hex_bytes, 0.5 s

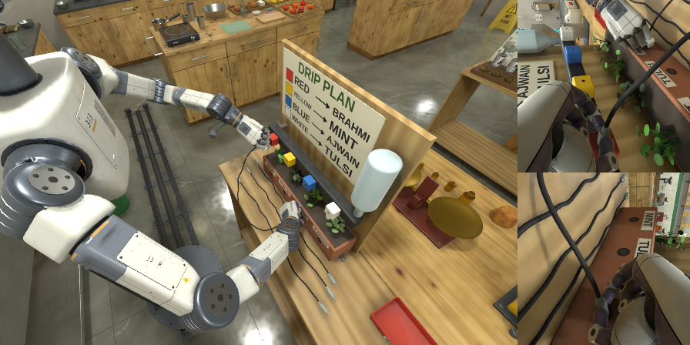R 111 836 468, 62 70 35, -49 0 87, 2, tips 20 35 106, 18 59 109, 6 46 63, -10 43 55, -22 42 50. L -2 643 679, 66 68 31, -43 1 90, 2, tips 19 -35 107, 19 -59 108, 6 -45 63, -10 -43 56, -22 -42 51. Base. Camera 885, -4 77 64, 100 5 0

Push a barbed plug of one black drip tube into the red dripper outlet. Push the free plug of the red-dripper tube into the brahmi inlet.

81C8127CD800800800FFF8008008008008008008008008008008008008008008008397F37C4800800800FFF7FD83583A7F27D48447FF7EF7EC8027F47F2800800800800800800
